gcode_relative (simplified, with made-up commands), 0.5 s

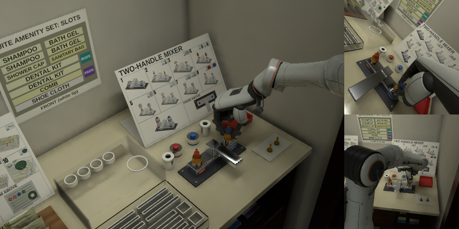R 619 -124 87, 0 0 -100, 93 36 0, 10, tips 22 43 176, 22 85 178, 9 64 90, -14 60 80, -31 60 72. Base. Camera -11 595 964, 61 -47 -64, -64 -76 -6

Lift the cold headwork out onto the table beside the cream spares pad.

G91 G1 X-0.6 Y0.3 Z0.5 A0.0 B0.0 C0.0 S0.0
